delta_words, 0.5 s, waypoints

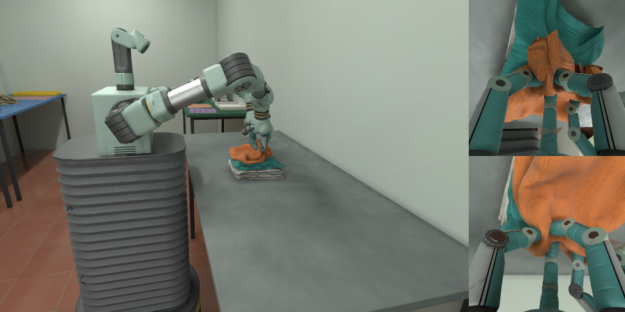R 122 352 1138, 7 96 27, -15 -26 95, 10, tips 0 -12 144, 15 2 144, -5 11 143. L 111 353 1212, 15 96 -24, 92 -22 -32, 11, tips 0 14 144, 8 -7 142, -15 -3 144. Base. Camera 473, 1 32 95, 100 -2 0

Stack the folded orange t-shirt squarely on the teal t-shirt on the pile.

R right 9 down 17 near 1 ccw 1 tipleft 1 open 1t500519489i472490481m518481483 L right 8 down 17 tipleft 1 close 4t500481489i480514484m529510481 B500500500
